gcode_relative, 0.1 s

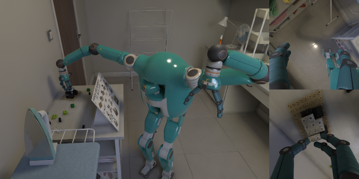R 313 -759 841, -1 -1 -100, -13 99 -1, 16, tips 0 -19 145, 12 23 147, -12 6 142. L 359 379 1152, 22 0 -97, 0 -100 0, 126, tips 0 75 145, 12 -74 147, -12 -74 147. Base. Camera 1057 548 1618, -69 -53 -49, -61 80 -1

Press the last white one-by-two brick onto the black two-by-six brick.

T1 G91 G1 X0.2 Y-0.2 Z-2.6 A0.0 B0.0 C0.0 S0.8
